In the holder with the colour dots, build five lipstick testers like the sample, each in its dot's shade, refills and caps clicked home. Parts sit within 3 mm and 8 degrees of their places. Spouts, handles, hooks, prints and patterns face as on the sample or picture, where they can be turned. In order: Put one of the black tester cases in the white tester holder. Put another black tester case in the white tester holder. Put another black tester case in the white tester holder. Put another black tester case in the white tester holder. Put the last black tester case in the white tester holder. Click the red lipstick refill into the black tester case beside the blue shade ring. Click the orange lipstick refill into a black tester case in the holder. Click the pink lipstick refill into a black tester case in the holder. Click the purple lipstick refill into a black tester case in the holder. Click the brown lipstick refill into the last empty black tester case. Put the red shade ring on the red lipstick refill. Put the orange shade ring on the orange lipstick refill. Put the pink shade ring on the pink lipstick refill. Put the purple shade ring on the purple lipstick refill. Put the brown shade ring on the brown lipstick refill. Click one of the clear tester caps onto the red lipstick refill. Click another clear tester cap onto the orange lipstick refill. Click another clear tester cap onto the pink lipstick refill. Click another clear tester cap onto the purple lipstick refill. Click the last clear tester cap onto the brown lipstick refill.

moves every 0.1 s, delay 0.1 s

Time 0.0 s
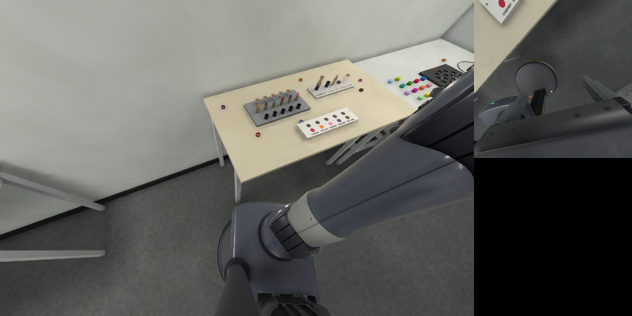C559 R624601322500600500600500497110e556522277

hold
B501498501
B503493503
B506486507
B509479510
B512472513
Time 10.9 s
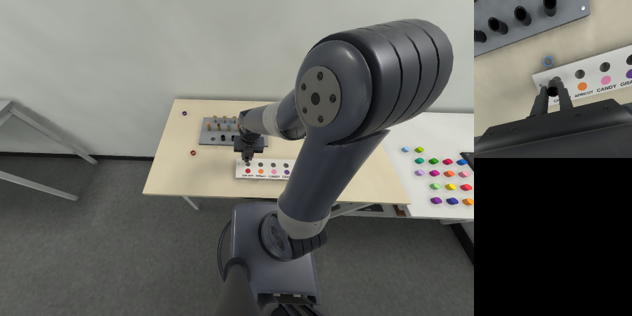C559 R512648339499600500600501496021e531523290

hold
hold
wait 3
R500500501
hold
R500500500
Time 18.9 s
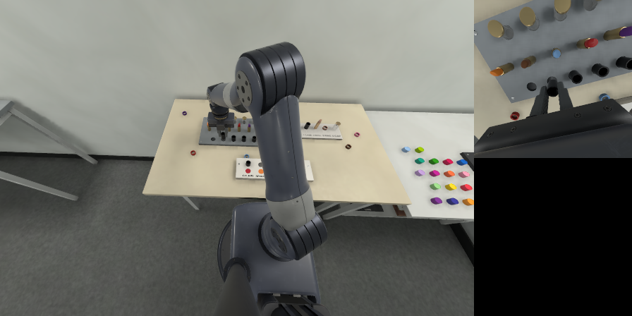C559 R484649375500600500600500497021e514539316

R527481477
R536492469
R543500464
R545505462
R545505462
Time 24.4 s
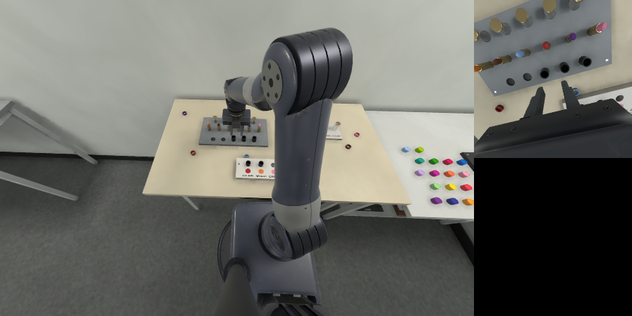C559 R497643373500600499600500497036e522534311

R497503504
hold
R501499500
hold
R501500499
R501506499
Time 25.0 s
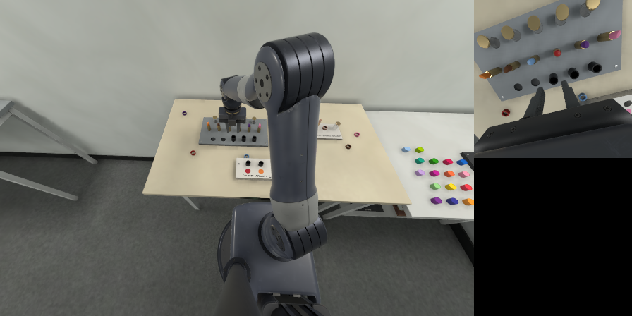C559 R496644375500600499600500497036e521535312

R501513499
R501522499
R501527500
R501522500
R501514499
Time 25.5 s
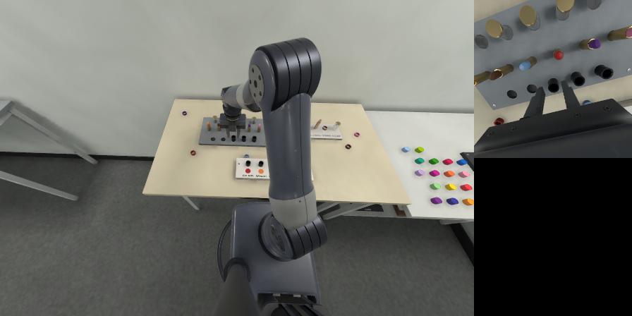C559 R496655375500600499600500497036e519539317

R501506499
R501501499
hold
R501499499500500500464
hold
hold
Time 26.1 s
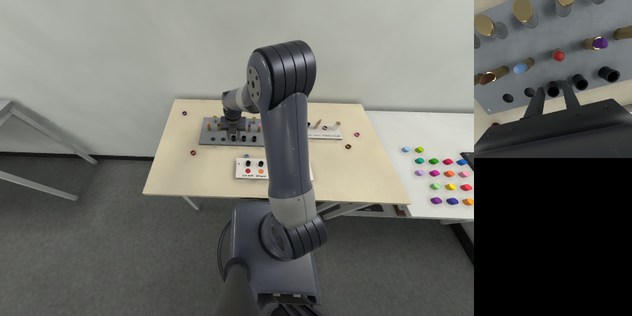C559 R496657375500600499600500497033e518540318

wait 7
R501499499
hold
hold
R501493499
R501485499
R503474497
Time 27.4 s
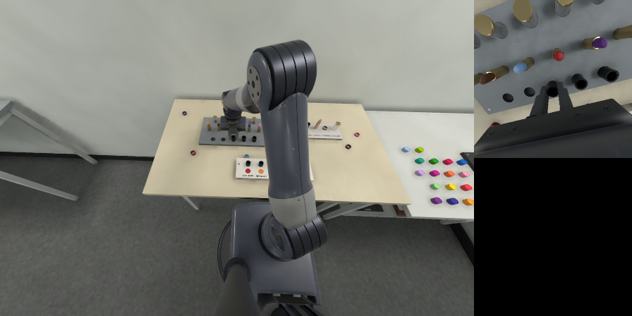C559 R496655375500600499600500497021e519538317

R507467494
R518470485
R529481476
R537493469
R543501465
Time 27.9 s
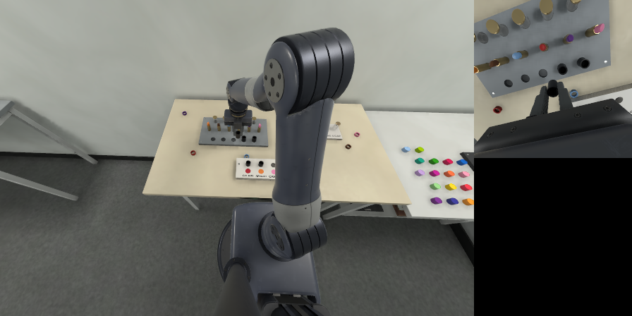C559 R503643369500600500600500497021e525531307

R545505464
R545506464
R545506463
R544505463
R540507467
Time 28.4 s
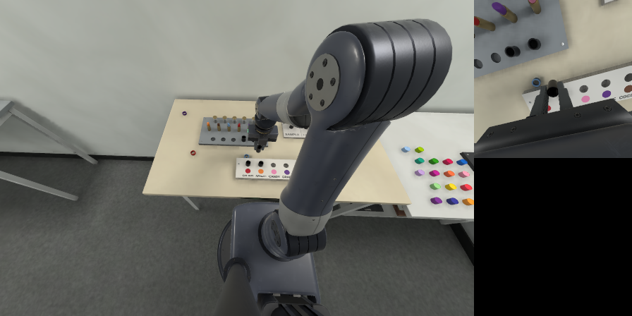C559 R529645348499600500600501497021e537523290

R532510474
R520511484
R511510492
R504506497
R501502499
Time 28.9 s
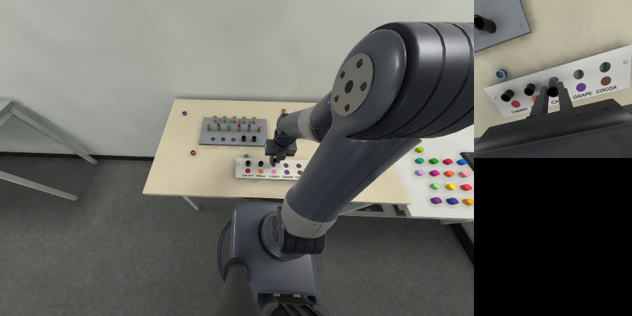C559 R542650338500600499600500497021e540523289

hold
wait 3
R500500501
hold
hold
hold
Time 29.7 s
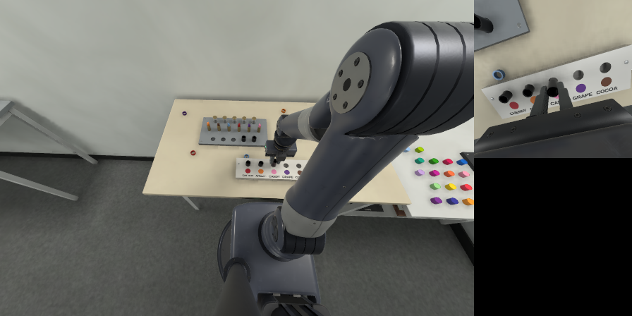C559 R542651338500600499600500497021e540523289

R501503499
R501507499
R500510500
R500510500
R500509499
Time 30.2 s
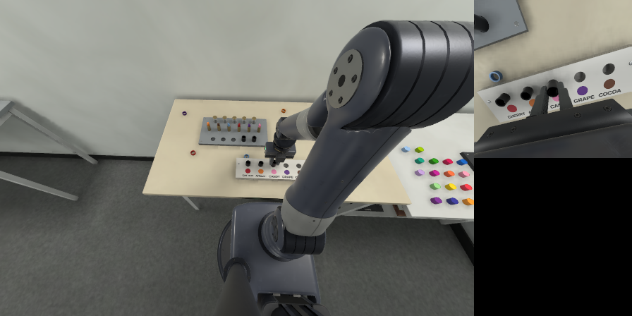C559 R542654338500600499600500497021e540524292

R501507499
R501504500
R500501500
hold
hold
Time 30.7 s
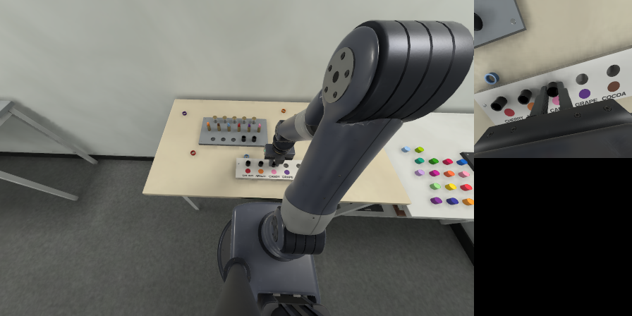C559 R542657338500600499600500497021e540525296

R501500499500500500515
hold
hold
hold
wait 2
R500494500
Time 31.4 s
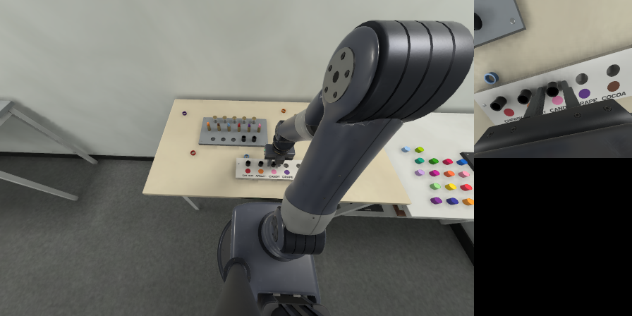C559 R542657338500600499600500497036e540525296

R500486501
R497475503
R493468507
R484472518
R474481530
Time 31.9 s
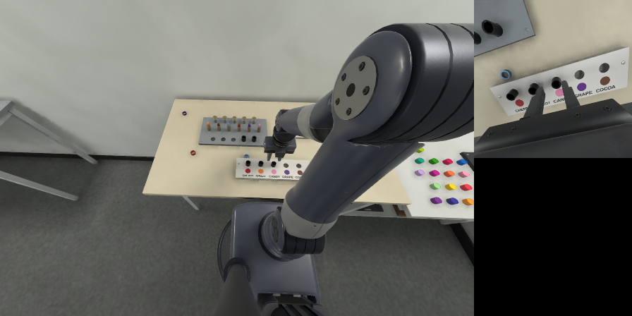C559 R538644342500600500600500497036e539522286

R467491538
R463498541
R462500543
R463500542
R466501538
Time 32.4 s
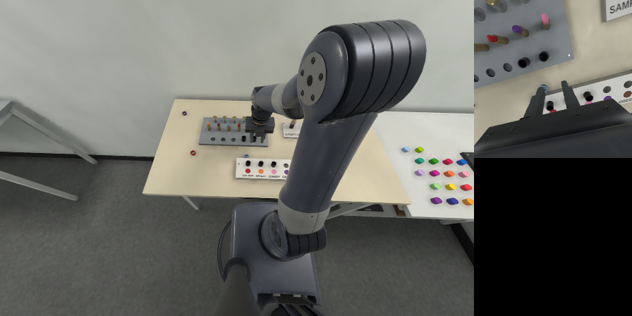C559 R518642364500600499600500497036e531528302

R472502531
R482504520
R490505512
R496503505
hold
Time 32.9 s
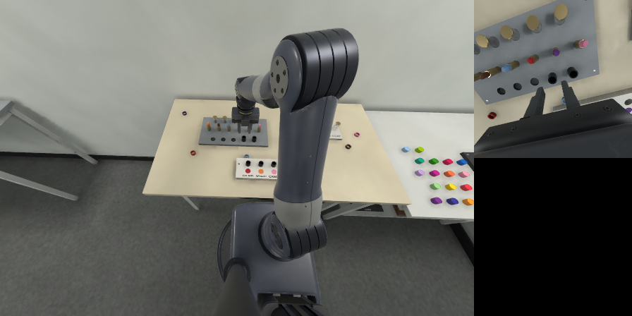C559 R509644375500600499600500497036e527532310

hold
R501499499501501500500
hold
R501503499
R501509499
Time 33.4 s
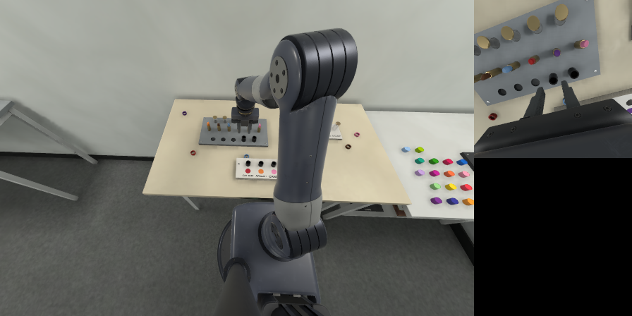C559 R509645375500600500600500496036e526533311

R501517499
R501526499
R501526499
R501519499
R500510499
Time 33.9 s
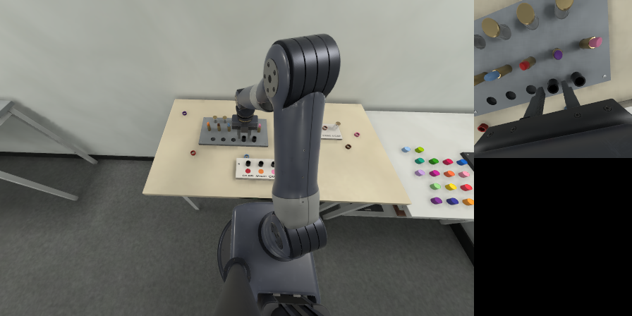C559 R509655374500600500600500496036e525536316

hold
R501500500
R501499500500499500464
hold
hold
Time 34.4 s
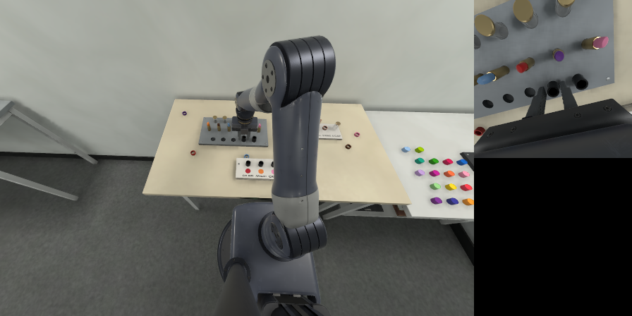C559 R509657375500600500600500496022e525538318

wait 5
R501499499
hold
hold
R501493499
R501485498
R504474497
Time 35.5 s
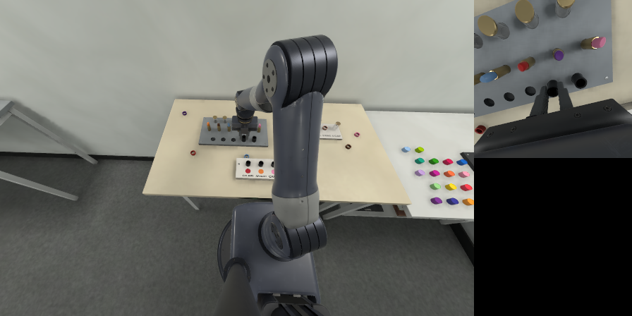C559 R509655374500600500600500497021e525537317

R508467494
R518471485
R530481476
R539493469
R544502465
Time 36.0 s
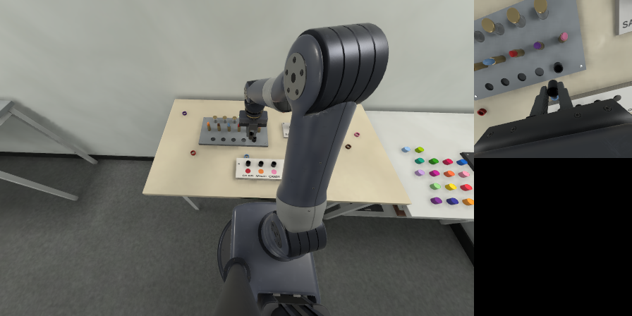C559 R521642365500600500600500497021e533528302

R546505464
R547505463
R546505463
R545506464
R541508468
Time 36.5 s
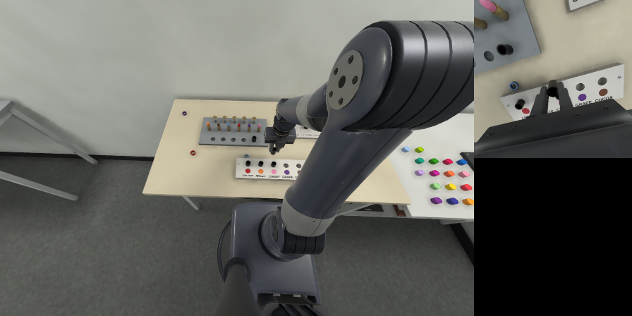C559 R543645347499600500600501497021e540523292

R534510474
R521511483
R511510492
R504506497
R501502499
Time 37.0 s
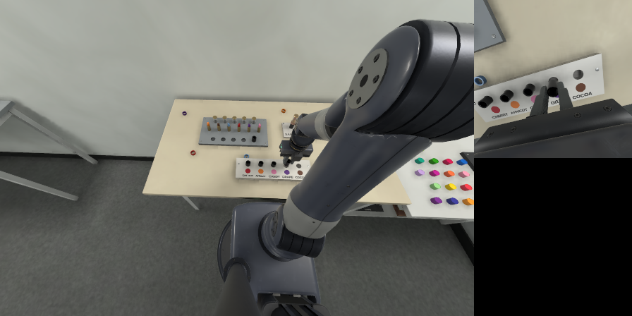C559 R556650337500600500600500496021e545523289

hold
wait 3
R500500501
hold
hold
hold
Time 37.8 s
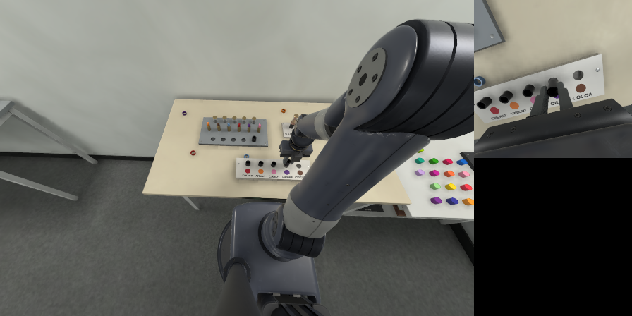C559 R556651337500600500600500497021e545523289

R501504499
R501508499
R500509500
R500509500
R500509500
R500508500
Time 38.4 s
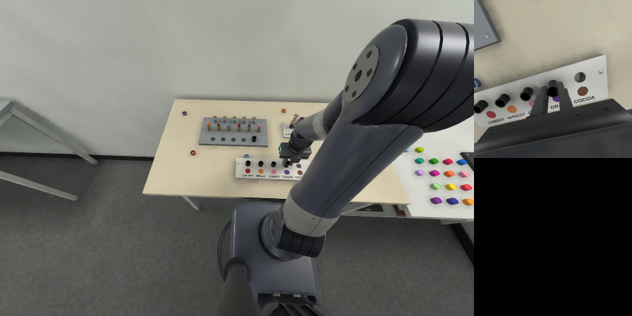C559 R556655337500600500600500496021e546525294

R500504499
R500501499
hold
hold
R500500500500501500515
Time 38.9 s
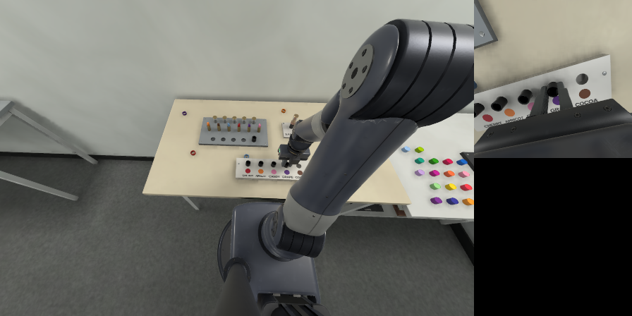C559 R556657337500600500600500496021e546525296

hold
hold
hold
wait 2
R501493499
R500486500
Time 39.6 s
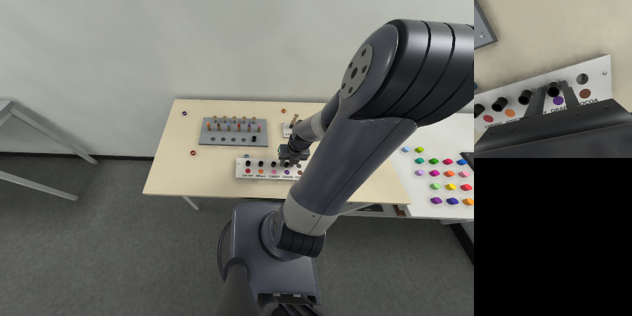C559 R556657337500600500600500496036e546525296

R497475503
R493467508
R483471519
R472482530
R465492538
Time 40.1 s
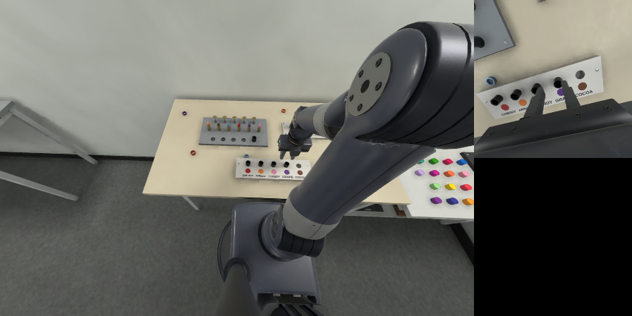C559 R551643344500600500600500496036e542522288

R462498541
R461500542
R461501542
R465502538
R470502532
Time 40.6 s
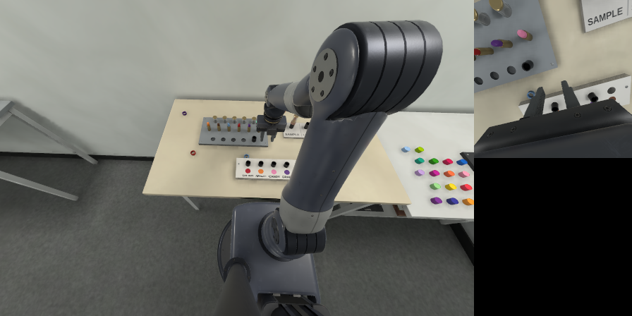C559 R530642366501600499600499496036e535528304

R480504521
R489505512
R496503505
hold
hold
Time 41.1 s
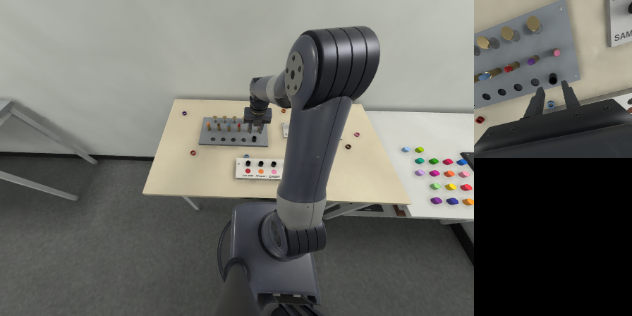C559 R522644374500600500600500496036e532531310

hold
hold
hold
R501499498
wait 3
R501506500
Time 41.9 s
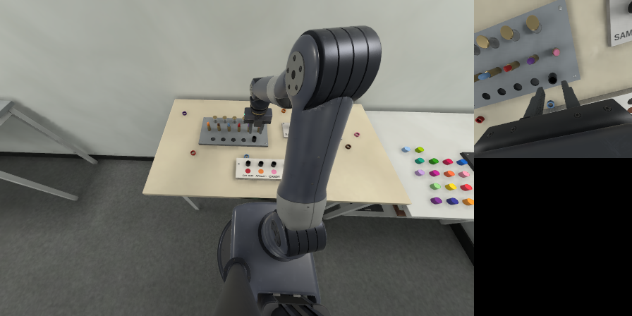C559 R522644374500600500600500496036e532531309

R501514500
R501523499
R500527499
R500522499
R501515499
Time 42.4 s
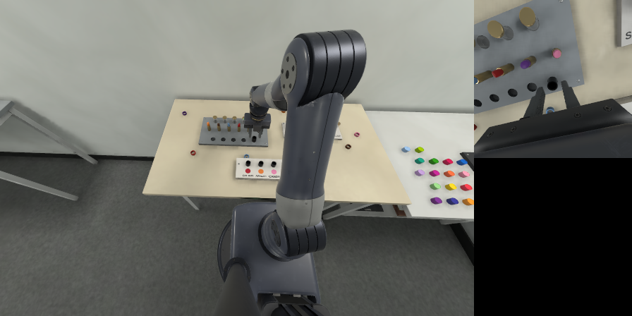C559 R522654374500600499600500496036e531535316

R501507499
hold
hold
R500499499500500501464
hold
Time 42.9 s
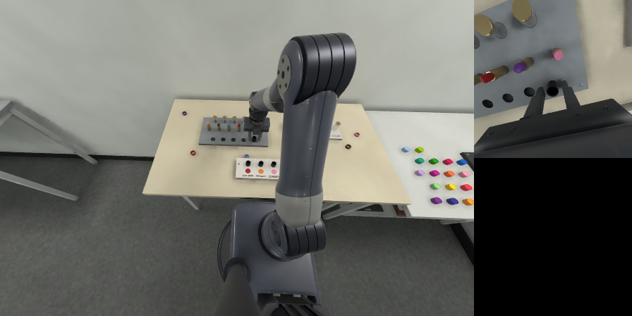C559 R522657374500600499600500496031e531536317

hold
hold
hold
hold
R501500500
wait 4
R501493499
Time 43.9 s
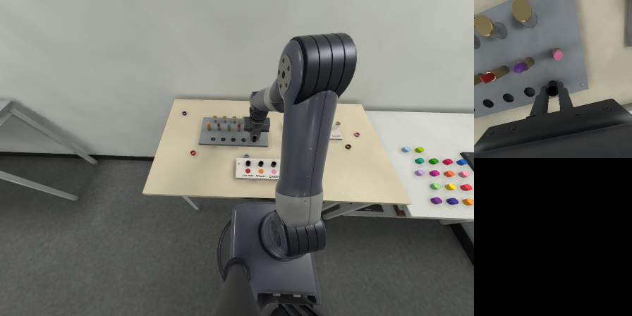C559 R522657374499600499600501496021e531536317

R501485499
R503474497
R508466494
R519471485
R531482476
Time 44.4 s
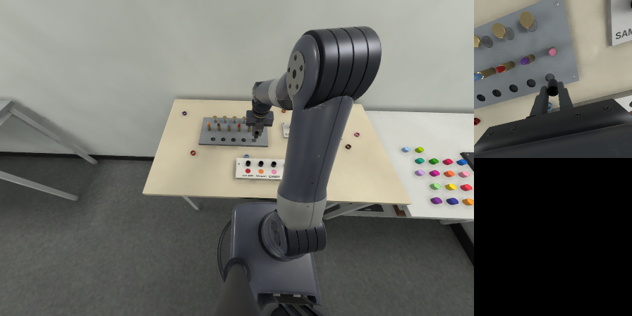C559 R526644371499600500600501496021e534530307

R541494469
R545502465500500499500
R547505463
R547505463
R548505463
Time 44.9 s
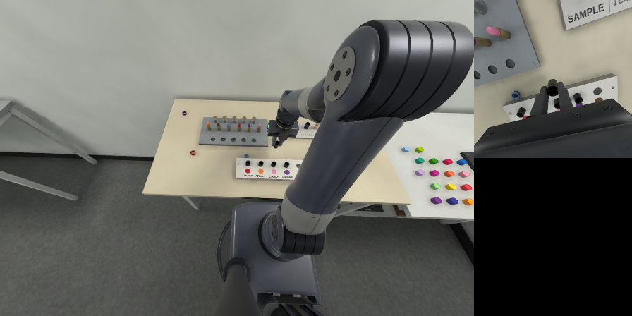C559 R550644352499600500600501496021e543524294

R546506465
R542508468
R535510473
R523511482
R511511492
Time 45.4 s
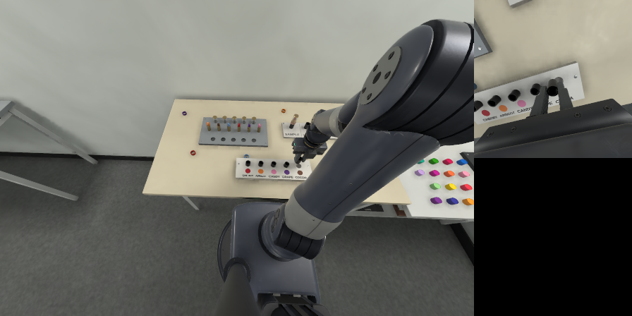C559 R570649337499600500600501496021e549523289

R504507497
hold
hold
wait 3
R500500501
hold
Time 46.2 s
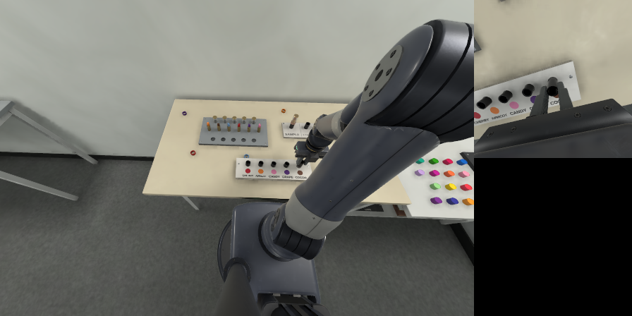C559 R571651336500600500600500496021e550524290

hold
hold
R499504499
R499508499
R500509499
R500509499
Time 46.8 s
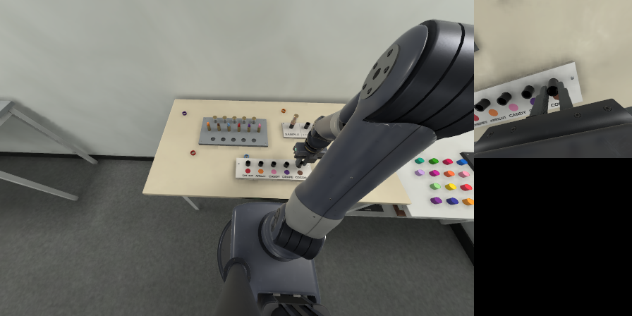C559 R571653337500600500600500496021e551525293

R500511500
R500509500
hold
hold
hold
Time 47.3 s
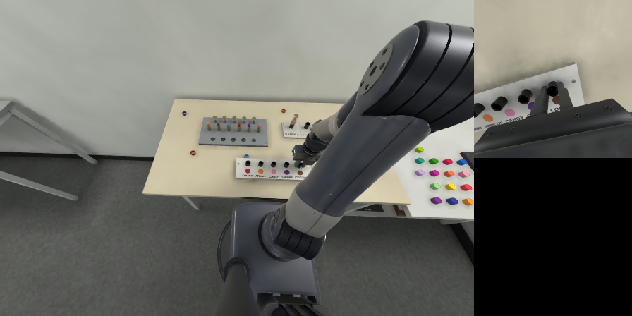C559 R571657337500600500600500496021e553526296

R500500500500499501515
hold
R500500500500500500500
hold
hold
hold
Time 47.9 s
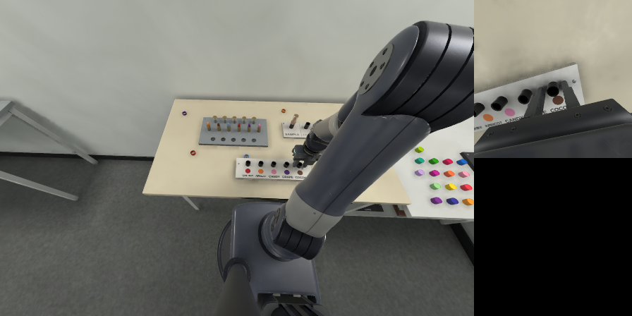C559 R571657337499600500600501496036e553526296

R500494499
R499486500
R497475502
R492468506500500500496
R481472515
R469479525
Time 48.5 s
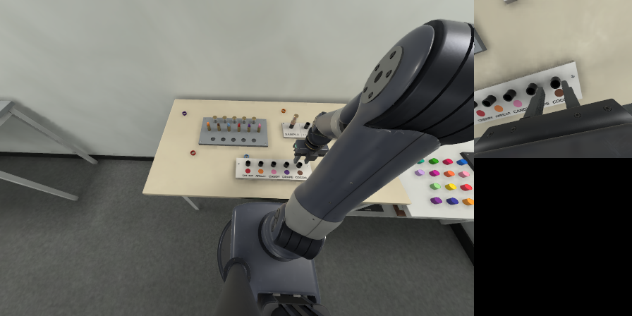C559 R568645339500600500600500496032e547522287

R461489531
R457496534
R456499535
R454498536
R455498536
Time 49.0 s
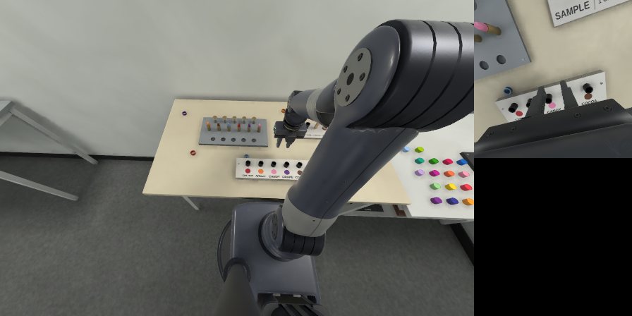C559 R545641356500600500600500496032e540525296

R455499536
R455499536
R456498535
R455498535
R456499535
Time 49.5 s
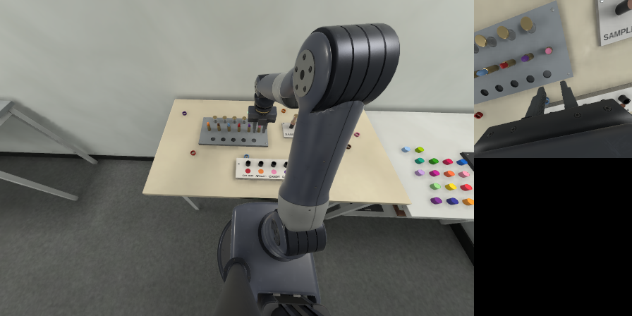C559 R523640374500600499600500496032e533530307

R461501531
R468504525
R480508516
R490509507
R497505502
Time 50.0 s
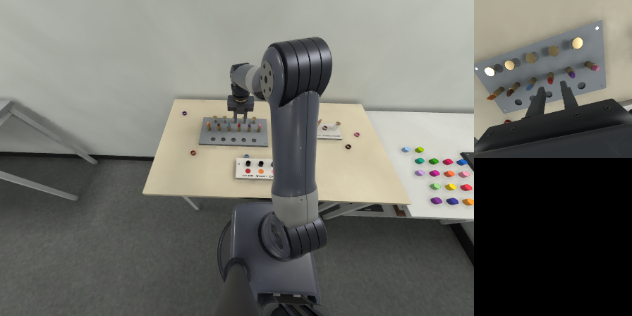C559 R503642389500600499600500496032e523540320

R500501500
hold
hold
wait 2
R502499499
hold
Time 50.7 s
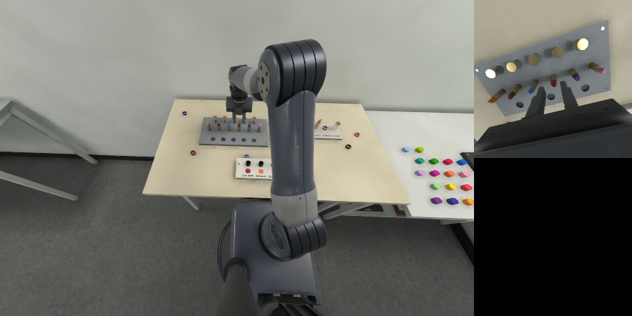C559 R503643390500600500600500496032e523540320

hold
hold
R501505499
R501514498
R501523498
R500528499
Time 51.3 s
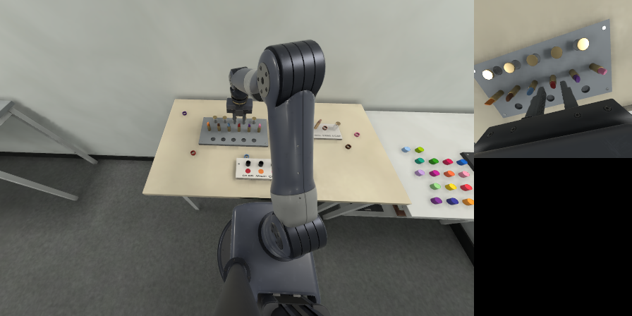C559 R503646390500600500600500496032e523541321

R500524499
R501515499
R501507499
hold
hold
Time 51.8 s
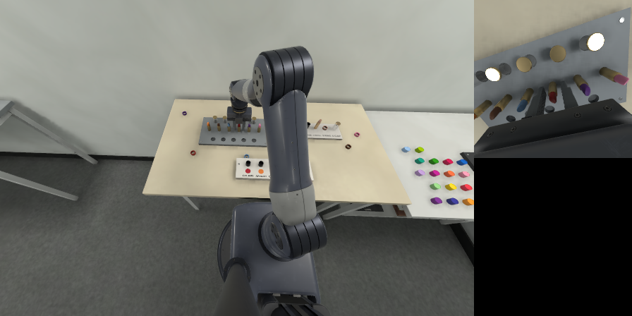C559 R503657389500600499600500496032e522545326

R501499499500500500468
R501499499
hold
hold
hold
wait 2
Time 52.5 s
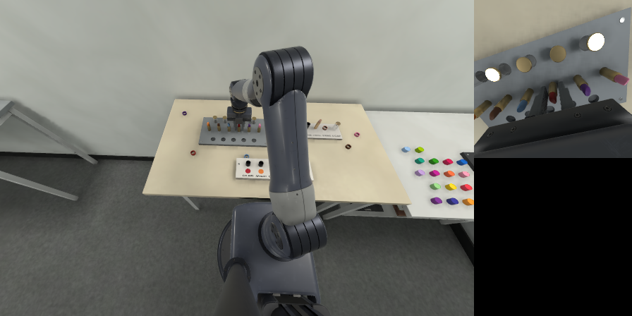C559 R503657389500600499600500496019e522545326

hold
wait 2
R501492500
R501484499
R502473494
R503466486
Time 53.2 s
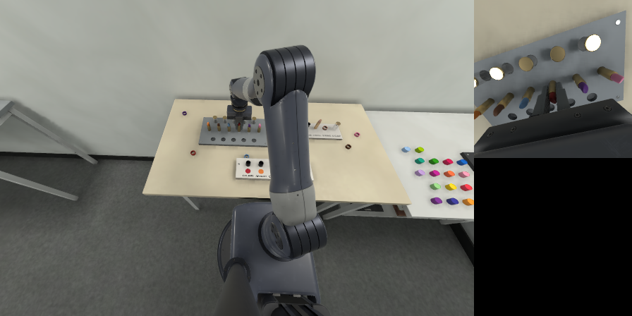C559 R503652389500600500600500496014e523542322

R506471471
R509483456500501500500
R511492446
R512497442500501500500
R512499439499501500500
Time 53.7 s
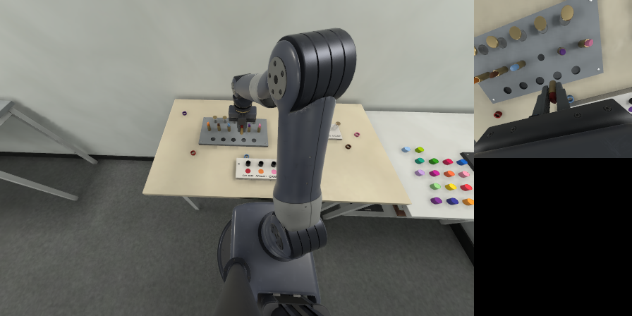C559 R507642368500600500600500495014e528528303

R512500441499501500500
R511502446
R510505455500501500500
R506509472
R503510486
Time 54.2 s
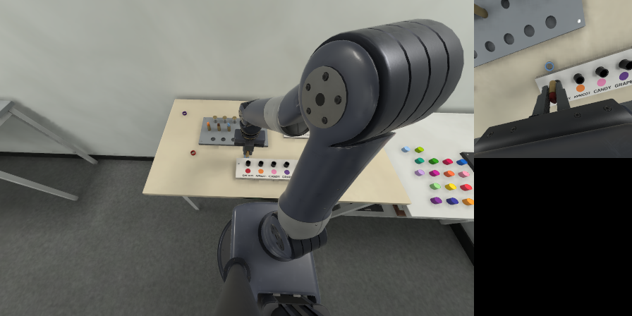C559 R512643341500600501600500493014e532522286

R502506495499500500500
hold
hold
R500500500
hold
hold
